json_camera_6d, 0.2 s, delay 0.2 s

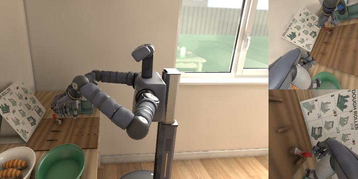R -488 135 1399, -21 64 74, -90 18 -40, 44, tips 15 17 124, 21 76 125, 4 76 125, -12 77 122, -27 79 109. L -316 130 1041, -4 94 34, 82 22 -53, 40, tips 15 -20 124, 21 -74 125, 4 -74 125, -12 -75 122, -27 -77 109. Base. Camera 731, 4 -94 -34
{"right": {"position": [-0.488, 0.135, 1.399], "rotation": [0.390, 0.748, -0.537, -0.898, 0.178, -0.403], "gripper": 0.044, "thumb": [0.015, 0.017, 0.124], "index": [0.021, 0.076, 0.125], "middle": [0.004, 0.076, 0.125], "ring": [-0.012, 0.077, 0.122], "little": [-0.027, 0.079, 0.109]}, "left": {"position": [-0.316, 0.130, 1.041], "rotation": [0.576, -0.256, 0.776, 0.817, 0.224, -0.532], "gripper": 0.040, "thumb": [0.015, -0.020, 0.124], "index": [0.021, -0.074, 0.125], "middle": [0.004, -0.074, 0.125], "ring": [-0.012, -0.075, 0.122], "little": [-0.027, -0.077, 0.109]}, "base": [0.000, 0.000, 0.000]}

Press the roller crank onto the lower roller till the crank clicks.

{"right": {"position": [-0.498, 0.164, 1.384], "rotation": [0.408, 0.763, -0.502, -0.885, 0.194, -0.424], "gripper": 0.044, "thumb": [0.015, 0.017, 0.124], "index": [0.021, 0.076, 0.125], "middle": [0.004, 0.076, 0.125], "ring": [-0.012, 0.076, 0.122], "little": [-0.027, 0.078, 0.109]}, "left": {"position": [-0.316, 0.130, 1.041], "rotation": [0.576, -0.257, 0.776, 0.817, 0.224, -0.532], "gripper": 0.039, "thumb": [0.015, -0.020, 0.124], "index": [0.021, -0.074, 0.125], "middle": [0.004, -0.074, 0.125], "ring": [-0.012, -0.075, 0.122], "little": [-0.027, -0.077, 0.109]}, "base": [0.000, 0.000, 0.000]}
